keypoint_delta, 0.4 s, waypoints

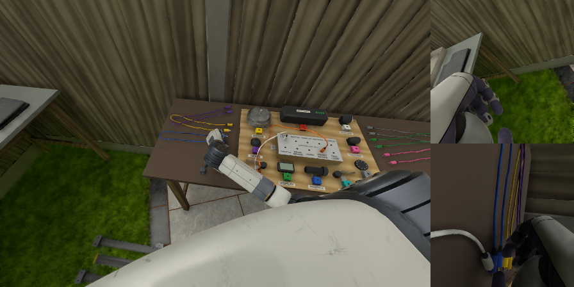R 35 650 466, 55 69 47, -65 0 76, 10, tips 18 29 107, 18 65 108, 7 44 74, -10 40 66, -21 39 59. L -563 337 66, 0 100 0, 37 0 -93, 10, tips 17 -29 107, 18 -65 108, 6 -43 74, -10 -40 66, -21 -40 59. Base. Head -22 55. Camera 1474, 0 82 57, 100 0 0

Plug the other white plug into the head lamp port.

R497529496508490504502490511t500500500i500500500m500500500r500500500l500500499 L500500500501500496498500504t500500500i499500500m500500500r500500500l500500500 B500500500
